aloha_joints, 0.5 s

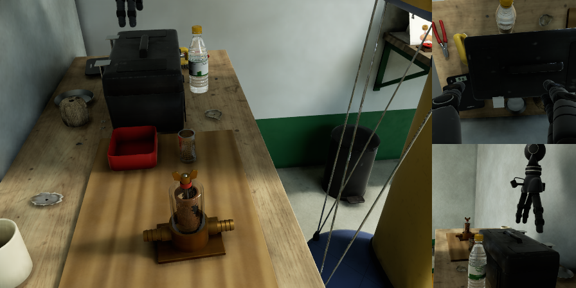R joints 103 44 -116 98 -73 6 57, 793 -328 264, 0 -1 -100, 8 100 -1, 152, tips 0 -92 177, 15 90 178, -15 90 178. Torso joints 924. Camera 620 807 531, -5 -83 -56, -100 7 -1
[1.801, 0.771, -2.025, 1.708, -1.267, 0.109, 1.001, 1.00, 0.000, -0.092, 0.177, 0.015, 0.090, 0.178, -0.015, 0.090, 0.178, 0.924]

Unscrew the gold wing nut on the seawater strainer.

[1.809, 0.619, -2.030, 1.770, -1.230, 0.126, 1.284, 1.00, 0.000, -0.092, 0.177, 0.015, 0.090, 0.178, -0.015, 0.090, 0.178, 0.923]
